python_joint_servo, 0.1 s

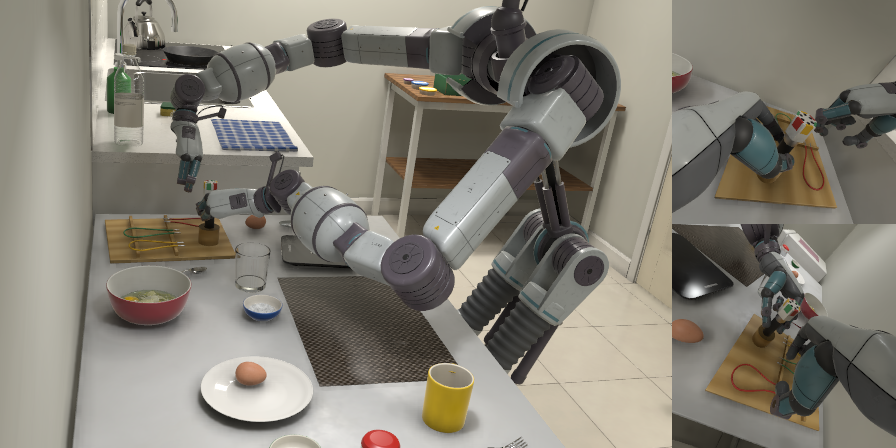R joints 105 49 -101 74 129 -57 -86, 789 -291 113, 10 1 -99, -2 100 1, 27, tips 24 25 134, 25 91 135, 9 54 93. L joints 64 23 -71 101 -3 -51 126, 731 -178 94, 29 -77 -57, -94 -35 0, 8, tips 22 -38 153, 24 -76 155, 9 -56 78. Torso joints 482. Base. Camera 853 1611 808, -23 -90 -37, -97 20 11
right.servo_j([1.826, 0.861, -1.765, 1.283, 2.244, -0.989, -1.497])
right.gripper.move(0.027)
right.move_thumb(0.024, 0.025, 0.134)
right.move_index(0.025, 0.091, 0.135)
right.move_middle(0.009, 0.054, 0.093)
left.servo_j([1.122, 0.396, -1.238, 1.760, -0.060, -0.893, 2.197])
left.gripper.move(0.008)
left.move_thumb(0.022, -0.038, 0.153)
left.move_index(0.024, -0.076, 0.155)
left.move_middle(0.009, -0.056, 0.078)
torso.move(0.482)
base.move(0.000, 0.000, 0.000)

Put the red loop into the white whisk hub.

right.servo_j([1.784, 0.823, -1.753, 1.215, 2.258, -1.034, -1.611])
right.gripper.move(0.028)
right.move_thumb(0.024, 0.024, 0.134)
right.move_index(0.024, 0.092, 0.135)
left.servo_j([1.121, 0.396, -1.238, 1.759, -0.060, -0.892, 2.198])
left.gripper.move(0.000)
left.move_thumb(0.023, -0.047, 0.151)
left.move_index(0.025, -0.067, 0.152)
